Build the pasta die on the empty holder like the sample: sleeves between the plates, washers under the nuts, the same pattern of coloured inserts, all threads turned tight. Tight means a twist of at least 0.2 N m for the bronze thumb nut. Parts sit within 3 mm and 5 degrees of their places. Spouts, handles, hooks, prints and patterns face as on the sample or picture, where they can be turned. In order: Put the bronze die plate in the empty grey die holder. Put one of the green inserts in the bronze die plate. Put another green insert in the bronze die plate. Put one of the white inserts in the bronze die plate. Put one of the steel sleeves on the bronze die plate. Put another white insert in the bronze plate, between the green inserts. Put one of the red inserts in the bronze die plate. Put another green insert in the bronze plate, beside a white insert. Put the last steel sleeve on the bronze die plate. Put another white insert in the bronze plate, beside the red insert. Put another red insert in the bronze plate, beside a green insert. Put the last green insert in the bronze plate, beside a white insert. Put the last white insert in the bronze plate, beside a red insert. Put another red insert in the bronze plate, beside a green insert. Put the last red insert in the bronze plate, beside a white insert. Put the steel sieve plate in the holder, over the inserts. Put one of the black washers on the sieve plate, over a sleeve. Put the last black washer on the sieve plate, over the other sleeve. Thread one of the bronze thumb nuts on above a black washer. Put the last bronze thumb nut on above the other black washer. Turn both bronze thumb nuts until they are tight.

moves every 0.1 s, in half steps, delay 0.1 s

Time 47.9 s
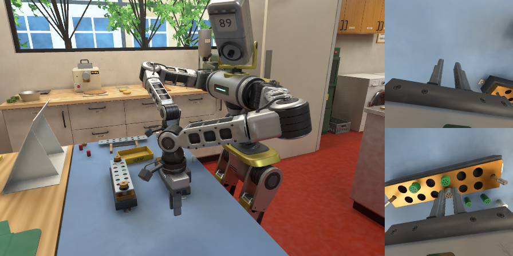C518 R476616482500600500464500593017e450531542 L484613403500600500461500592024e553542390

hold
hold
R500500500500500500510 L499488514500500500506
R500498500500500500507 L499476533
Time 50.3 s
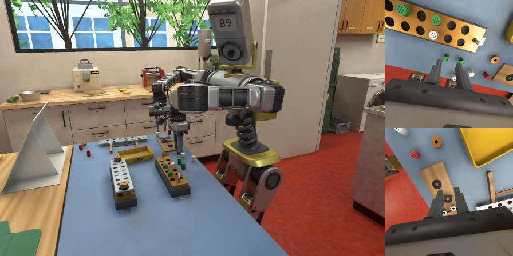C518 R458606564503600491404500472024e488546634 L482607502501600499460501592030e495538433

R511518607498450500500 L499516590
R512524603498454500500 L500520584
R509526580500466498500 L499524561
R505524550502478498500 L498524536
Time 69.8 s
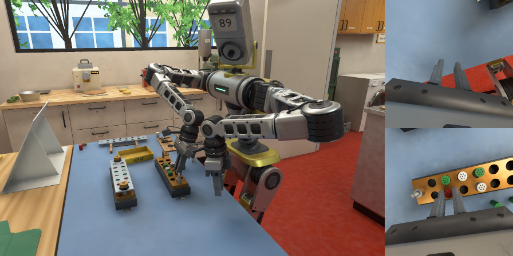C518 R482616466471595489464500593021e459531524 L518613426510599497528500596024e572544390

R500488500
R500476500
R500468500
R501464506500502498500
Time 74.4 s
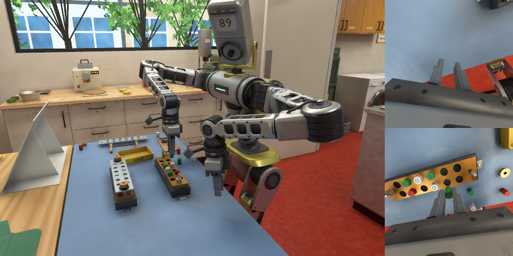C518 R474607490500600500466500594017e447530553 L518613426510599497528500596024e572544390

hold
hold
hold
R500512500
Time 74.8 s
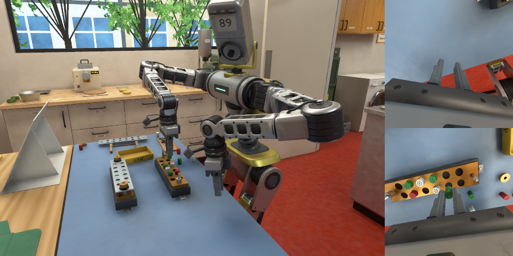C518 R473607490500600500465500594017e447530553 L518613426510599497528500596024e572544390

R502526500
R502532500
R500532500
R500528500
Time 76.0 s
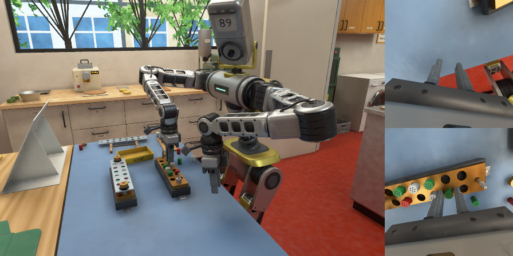C518 R474616490500600499465500594024e447535552 L514611432510599497528500596030e563543389

R498468500 L459494565e404484507
R497462503500498500500 L461494567e402488517
R491462523500488500500 L464496570
R482466543500476500500 L468498571
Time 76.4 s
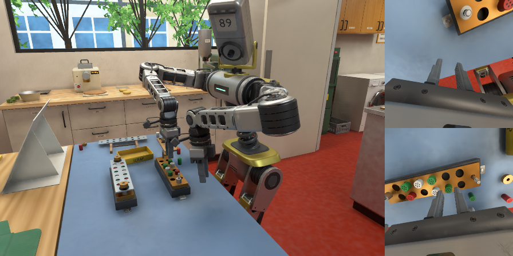C518 R473608492500600499462500592024e447530556 L505610447510599497528500596030e541540392

R477474558500468500500 L470498571
R475484568502464500500e500486576 L472500572
R474492572502464500500e503494580 L475500574
R474496572500462500500e508500584 L479500575
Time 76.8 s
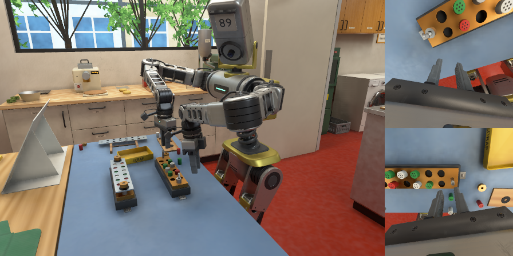C518 R467604506499600500439500579024e447528572 L499610463510599497528500596030e523540401

R476500572500462500500e514500587 L481500576
R478500573500462500500 L486500575
R480500573502462500500 L489500575
R480500573502462500500 L491502578
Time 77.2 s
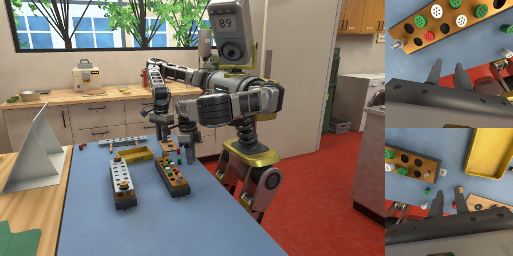C518 R462604522500600499419500558024e451529591 L495610480510599497528500596030e508541413

R481504576500462498500 L493502576e446498570
R483504576500462500500 L495502577e454500570
R485506577502462500500 L499504578
R485506577502462500500 L504504577
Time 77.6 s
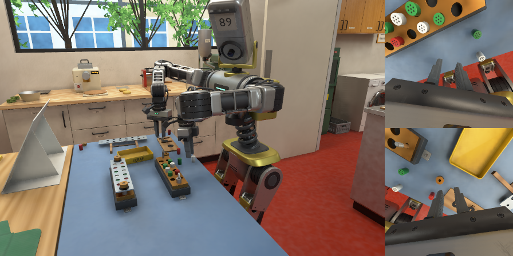C518 R458605540500600500405500532024e460534610 L495611497510599497528500596030e497542429

R486504575500462500500e558522572 L504502577
R489508577500462500500e565522568 L506508573
R491508580502462500500 L506510557
R491510578502462500500 L504510536
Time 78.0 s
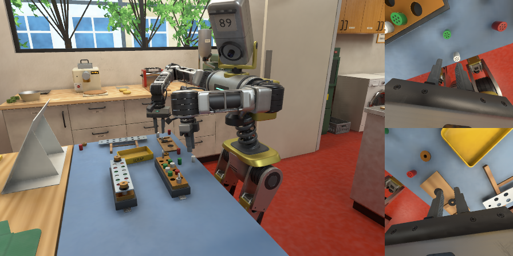C518 R456606557500600499400500504024e475540626 L496612513510599497528500596030e491544444

R491510578500462500500 L502506519
R493512578500462500500
R494516581502462500500 L500500500
R497520579502464500500
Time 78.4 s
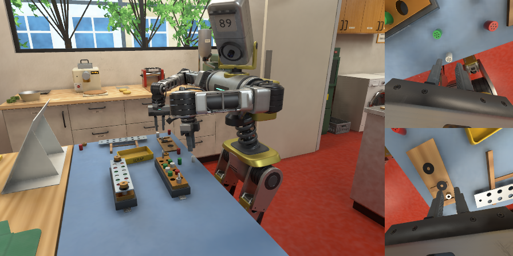C518 R454609575500600499403500476024e493548635 L496613515510599497528500596030e490545446

R497522561502472500500
R497522540502480500500
R498512518500490500500
R501504504
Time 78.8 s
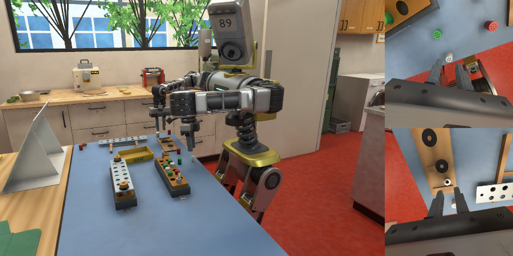C518 R454613584500600500408500461024e502552638 L496613515510599497528500596030e490545446

R500500500
hold
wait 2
R503514495500500500505 L506514499
R505528489 L511528498
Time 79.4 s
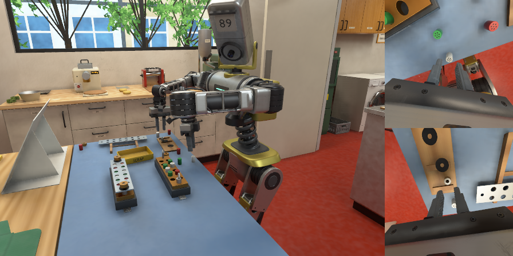C518 R454614584500600500408500461029e501551638 L497614515510599497528500596030e490546446

R507538487 L513538499
R507542489 L513542499
R504536493 L508534500
R500526498500498500500 L502524500
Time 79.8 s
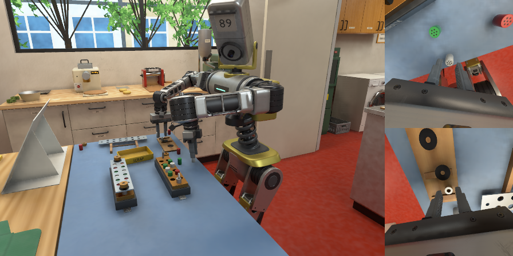C518 R455623581500600500408500461029e498550637 L499622515510599497528500596030e490550447

R500514500 L500514500500498500500
hold
hold
hold
R500498500500500500481 L498498500500500500480
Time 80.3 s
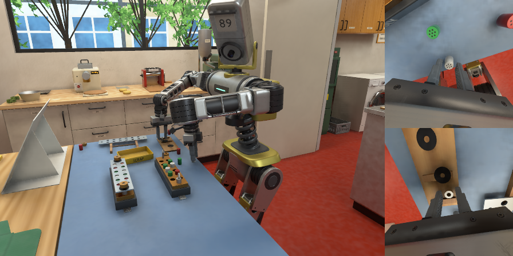C518 R455625581500600500408500460029e497549637 L499624515510599497527500596030e490551447

hold
R500500500
hold
R500500500500500500493 L500498500
R500498500 L500492500500500500493
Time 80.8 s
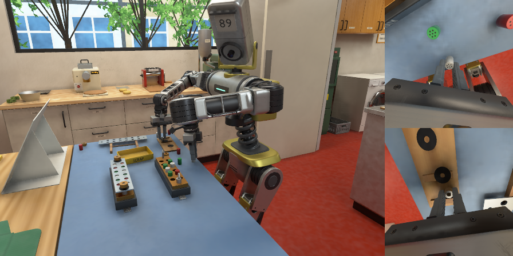C518 R455624581500600500408500460017e497549637 L499624515510599497527500596017e490551447

R500488500 L500478500
R500474500 L500464500
R500456492500504500500 L500454492500498500500
R503440478500508500500 L497450479500494500500
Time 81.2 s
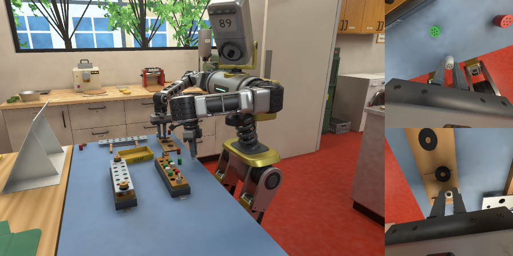C518 R455620581500600500408500461017e498550637 L499618515510599497527500596017e491547445

R506434454500516498500 L492456461500488500500
R510440428500524498500 L488464444500482500500
R512450410502530500500 L486474433498478500500
R514462401500534500500 L485480429498476500500
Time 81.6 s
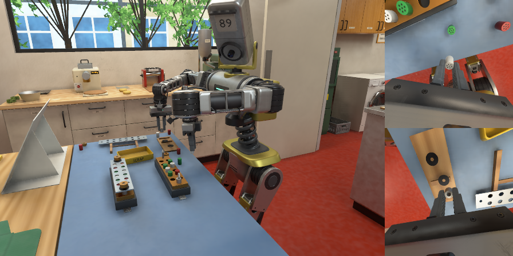C518 R457607569500600500403500474017e485545632 L497609505510600498517500599017e495542433

R514472399498536500500 L483486427500476498500
R513478396498536500500 L483488427500474500500
R513482394500536500500e407454404 L483492427500474500500
R515488395500538500500e417456394 L483494427500476500500
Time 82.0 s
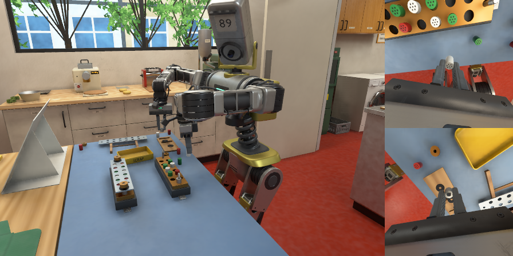C518 R460601546500600500400500501017e463535614 L493606489510599500497500600017e505540417

R515492395498538500500e432466393 L484498425500476500500
R513494394498536500500 L483500427498476500500
R513498394498536500500 L483500427498476500500
R515502395500538502500 L483504427500476500500
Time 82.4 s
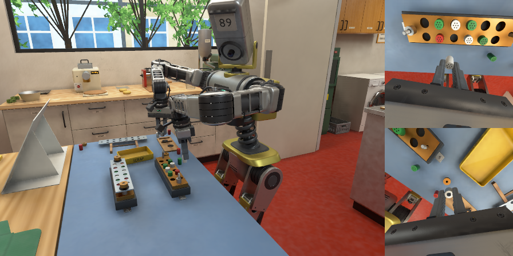C518 R463599523500600500404500528017e450530589 L489605472510599502478500598017e516539406

R512506408500532502500 L486508435500478500500
R508508434498522500500e489498430 L490512455498484500500
R504508464498514500500e496498462 L493510476498492500500
R501506488e499498485 L498504491
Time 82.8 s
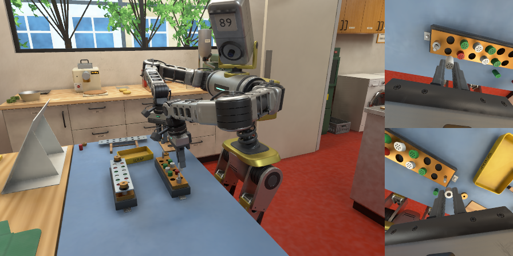C518 R465600505500600500412500548017e447529572 L487607460510599503465501594017e523541401

R500502498
hold
hold
R498508498 L500512502
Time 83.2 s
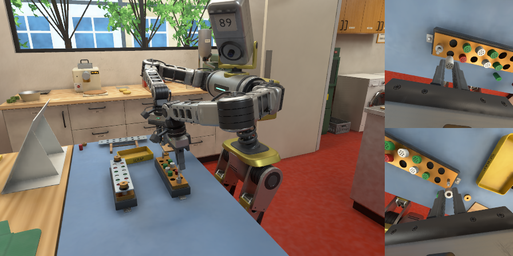C518 R465601504500600500413500549017e447529572 L487607459510599503464501593017e523541400

R497518495 L498526502
R497522495 L498532502502500500500
R499522496 L500532502
R500520498 L502530500
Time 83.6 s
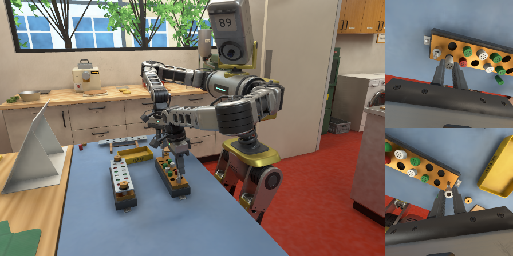C518 R465605503500600500413500549017e446531570 L486614460510599504464500593017e523544401

R500518500 L500524500500500502500
R500518500 L500512500
R500518500
R500518500 L500502500
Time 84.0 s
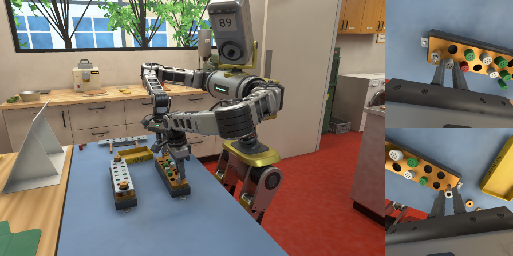C518 R465609503500600500413500549017e446533570 L486617459509599504464500593017e523546401

R500516500
hold
R498502500
hold
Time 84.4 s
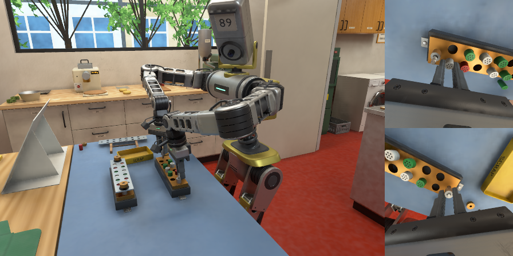C518 R465611503500600500413500549017e445535569 L486617459509599504464500593017e523546401

R500500500
R500502500
R500512500
R500522500
R500520500
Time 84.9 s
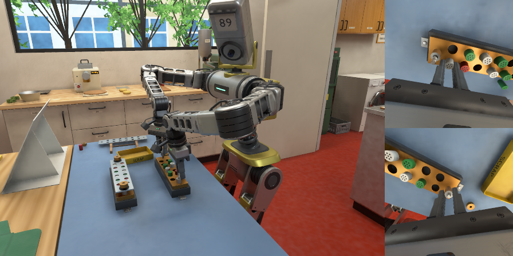C518 R465613503500600500413500549017e445536569 L486617459509599504464500593017e523546401

R500512500
R500506500
hold
hold
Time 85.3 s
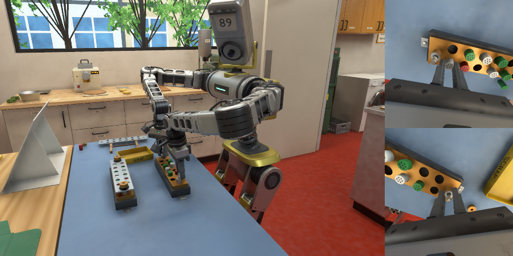C518 R465615503500600500413500549017e445537569 L486617459509600504464500593017e523546401

R500502500500500500510 L500502500500500500510
R500500500500500500508 L500498500500500500507
R500490500 L500490500
R500476500 L500478500
R500462500 L500468500
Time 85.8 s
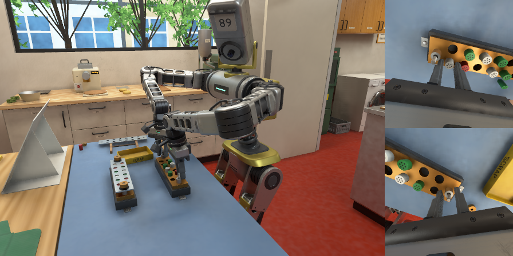C518 R465614503500600500413500549025e445536569 L486615459509599504464500593024e523545401

R499456504 L499464504e497474503
R492458527500504500500 L496468528
R480464555500506500500 L492478556500502502500
R474476578500508500500 L487488575497504503500
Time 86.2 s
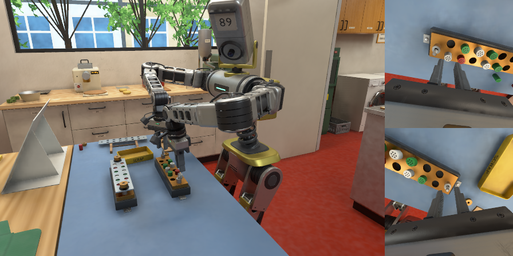C518 R463605507500600500414500551025e447531578 L486608464509600504465500594024e519540404

R474486590500510500500 L488494583497506505500
R476492597500512500500e538500607 L489498588499506506500
R480496598502512500500 L487500587499504506500
R484500599502510498500 L487504587499504506500
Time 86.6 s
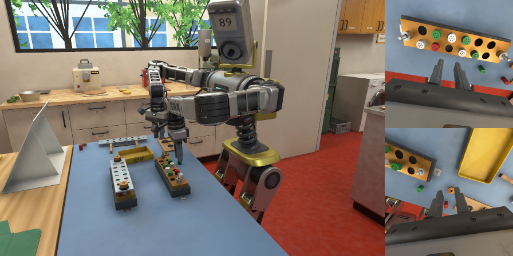C518 R458602528500600499418500558025e455532601 L483607482505600501468500595024e505541417

R488502602500510498500 L487508587499504504500e449502573
R492502601500510500500 L489514586499504504500e454502578
R496504600502512500500 L488518581499506506500
R500506600502512500500 L491522559
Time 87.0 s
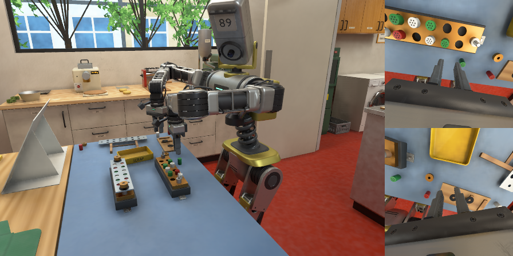C518 R456602550500600499423501564025e471539623 L480609501502600500472501596024e494542434

R502508601500510500500 L496522536500502502500
R505508599502510500500 L498514516
R509508600502510500500
R513510599502510500500e613546535
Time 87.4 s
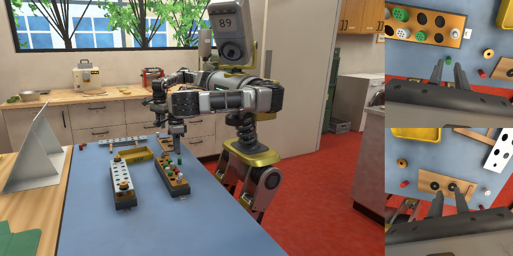C518 R457604572500600499428500570025e495549636 L479613509500600499473501596024e492544440

R515514600500510500500e610546520 L500500498
R515514598500510500500e604538511
R519516598502510498500e596528503
R522520597502508498500e591520498
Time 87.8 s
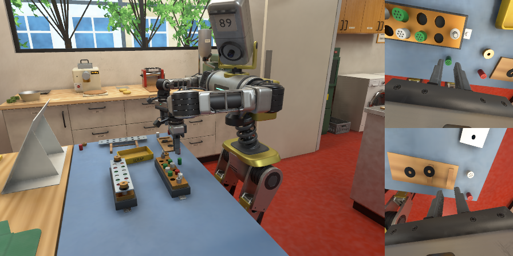C518 R460607594500600499434501575025e519557639 L479613508500600499473501596024e492544439

R521524591500508500500e581512493
R518524567502506500500e557510492
R511524541502504500500
R504516519
